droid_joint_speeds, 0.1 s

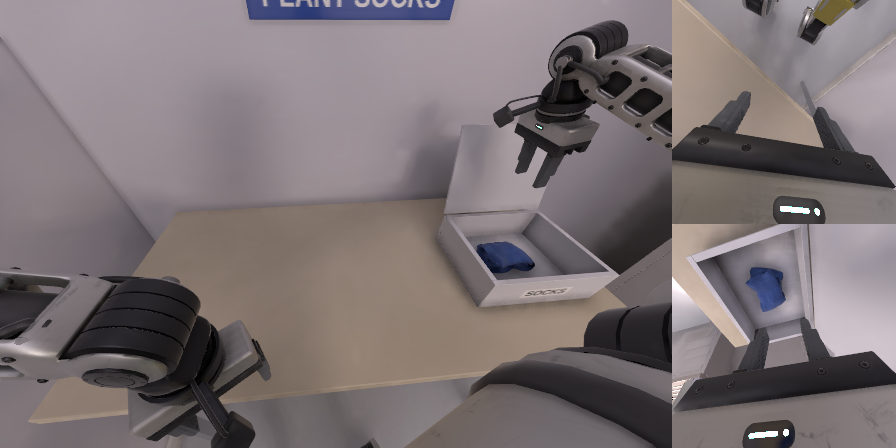R joints 112 93 -92 93 -104 112 -73, 318 -586 1107, -4 -23 -97, 93 -37 5, 45. L joints 100 24 -110 136 86 -72 122, 248 62 956, 0 0 -100, -19 98 0, 89. Torso joints 456. Base. Head -26 41. Camera 116 -36 1337, 68 -33 -66, -43 -90 0

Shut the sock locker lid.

[0.00, -0.11, 0.03, -0.04, -0.12, 0.08, 0.00, 0.59, 0.00, -0.01, 0.00, 0.00, 0.00, 0.00, 0.00, 0.20, 0.000, 0.000, 0.000, 0.00, 0.00, 0.00]
